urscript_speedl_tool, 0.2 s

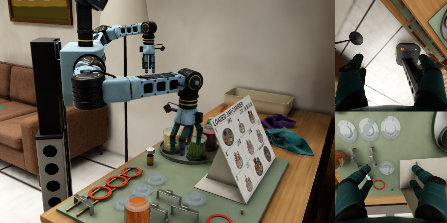R 74 419 935, 1 100 1, 57 -1 82, 85, tips 18 -51 131, 19 51 131, -19 51 131, -19 -51 131. L -98 302 1688, 0 100 0, 19 0 -98, 112, tips 19 66 131, 19 -66 131, -19 -66 131, -19 66 131. Base. Camera 611, 1 31 95, 100 -3 0

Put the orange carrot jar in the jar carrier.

speedl(in_tool([-0.020, -0.234, 0.035, 0.02, 0.01, 0.06]), a=5) # right
rq_move(59) # right
set_thumb([0.000, 0.000, 0.000]) # right
set_index([0.000, 0.000, 0.000]) # right
set_middle([0.000, 0.000, 0.000]) # right
set_ring([0.000, 0.000, 0.000]) # right
speedl(in_tool([0.000, 0.002, 0.000, 0.00, 0.00, 0.00]), a=5) # left
rq_move(0) # left
set_thumb([0.000, 0.000, 0.000]) # left
set_index([0.000, 0.000, 0.000]) # left
set_middle([0.000, 0.000, 0.000]) # left
set_ring([0.000, 0.000, 0.000]) # left
set_base([0.000, 0.000, 0.00])
